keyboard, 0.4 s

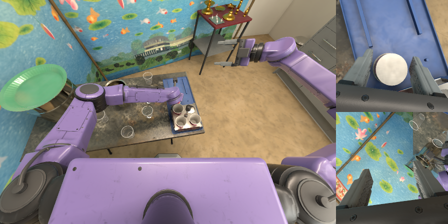R 233 337 467, -82 34 45, -1 79 -61, 71. L 57 629 436, 16 82 55, 96 0 -28, 64. Base. Head 0 63. Camera 698, 0 89 45, 100 0 0

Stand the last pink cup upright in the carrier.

L> x7
